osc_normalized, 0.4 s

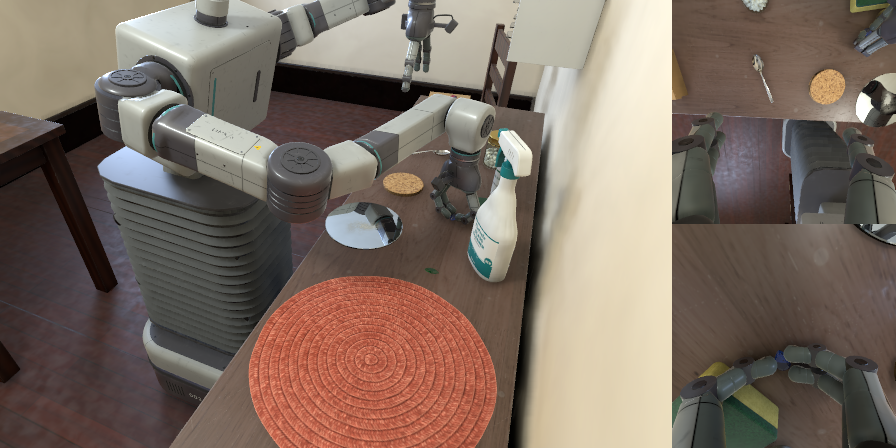R 659 45 -1, 0 0 -100, -88 48 0, 8, tips 0 -15 129, 12 8 130, -12 12 130. L 489 251 237, 0 0 -100, 0 -100 0, 126, tips 0 75 145, 12 -74 147, -12 -74 147. Camera 730 -813 600, -31 74 -60, 92 39 0

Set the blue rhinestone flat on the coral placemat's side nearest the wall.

[0.002, 0.002, 0.082, 0.000, 0.000, 0.000, 1.00, 0.000, 0.000, 0.000, 0.000, -0.006, 0.002, 0.000, 0.000, 0.000, 0.002, 0.000, -0.001, 0.000, 0.000, 0.000, -1.00, 0.000, 0.000, 0.000, 0.000, 0.000, 0.000, 0.000, 0.000, 0.000]
